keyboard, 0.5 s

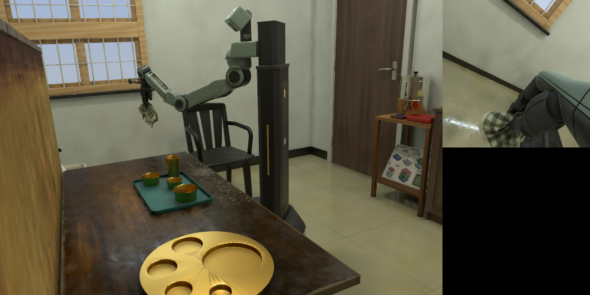R -538 289 2355, 0 100 0, -16 0 99, 0, tips 16 45 149, 29 58 149, 9 64 150, -14 52 68. Base. Camera 1185, -1 25 97, 100 5 0

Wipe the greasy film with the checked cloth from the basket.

-
